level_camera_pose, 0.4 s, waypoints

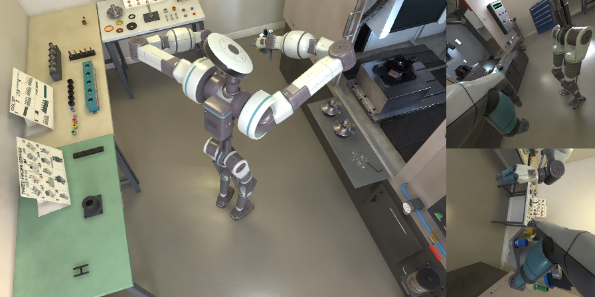R 228 1435 1687, 47 66 58, -84 13 52, 112, tips 23 15 156, 38 178 119, 2 116 153. L -104 1608 1660, 0 100 1, -80 -1 60, 19, tips 22 -31 153, 23 -85 155, 9 -55 93. Base. Camera 1805, -4 84 53, 100 5 0
R557859672547566558416513552112t500500500i500500500m500500500 L474902665500600501420499560019t500500500i500500500m500500500 B500500500

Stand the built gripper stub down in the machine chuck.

R557857671546567558416513553097t492511499m499488499 L474902665500600502420499560019 B500500390
